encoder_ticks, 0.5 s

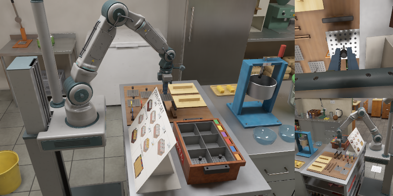R joints -21 26 -3 110 2 44 18, 508 152 179, 0 0 -100, -2 -100 0, 13. Torso joints 605. Base. Camera 228 -1004 859, 13 84 -52, 99 -15 1
1808,2349,2015,3296,2069,2548,2255,13,605,0,0,2048

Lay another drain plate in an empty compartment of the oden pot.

1964,2389,2002,3226,2077,2577,2083,0,605,0,0,2048
